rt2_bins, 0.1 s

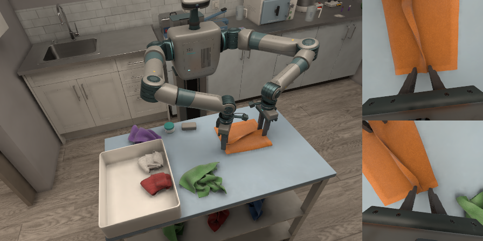R 613 -25 864, -1 1 -100, 82 -57 -1, 38. L 586 203 864, -1 0 -100, -100 0 1, 38. Base. Camera 1363 -387 1761, -74 14 -66, 25 96 -7

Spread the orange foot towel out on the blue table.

0 128 128 128 128 128 128 179 128 128 128 128 128 128 180 128 128 128
